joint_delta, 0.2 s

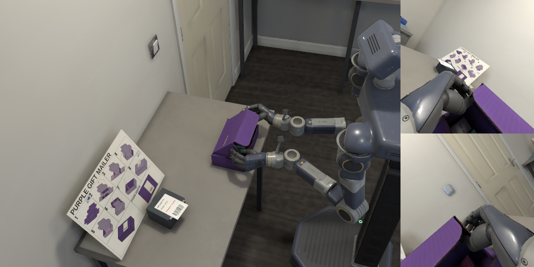R joints 23 -8 -39 97 -98 -23 167, 548 -111 992, 87 48 -14, 50 -84 23, 19, tips 16 29 125, 21 65 127, 4 61 124, -12 64 121, -28 62 109. L joints 2 -5 -32 95 -94 -45 165, 533 97 992, 93 -35 -13, -37 -90 -23, 0, tips 17 -40 124, 22 -54 126, 5 -51 125, -12 -52 120, -28 -50 109. Torso joints 631. Base. Camera 163 1187 2377, 29 -61 -74, -94 -33 -9

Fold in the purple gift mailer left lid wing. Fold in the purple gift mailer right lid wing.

R499499501500498501502541t499477500i499525496m500520501r500520501l499521501 L501497503502500511496500t501471485i497524488m500507496r500500500l500499500 B500500500
